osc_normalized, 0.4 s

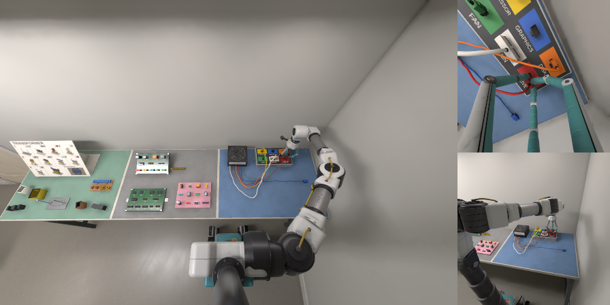R 643 -443 89, -1 -1 -100, 46 -89 1, 13, tips 0 -18 199, -1 -1 193, -17 9 199. Base. Camera 40 -11 1199, 49 0 -87, -1 -100 -1

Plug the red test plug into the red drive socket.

[0.004, -0.009, -0.020, -0.009, -0.013, -0.004, 1.00, 0.000, 0.000, 0.000, 0.007, 0.008, 0.006, 0.000, 0.000, 0.000, 0.000, 0.000, 0.000]
